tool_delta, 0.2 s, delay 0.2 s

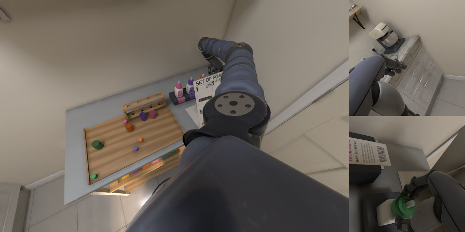R 279 506 713, 0 100 0, 97 0 -22, 33, tips 14 21 124, 24 71 125, 7 69 125, -10 43 56, -22 41 51. L -553 318 -188, -33 94 10, 90 34 -26, 96, tips 15 12 123, 21 -106 124, 4 -106 125, -13 -107 122, -28 -104 102. Base. Head -54 55. Camera 633, 0 82 57, 100 0 0

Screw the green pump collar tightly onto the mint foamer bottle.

R500500501500500500505t500496500i500503500m500503500r500499500l500500500 L501500500 B500500500 E500500
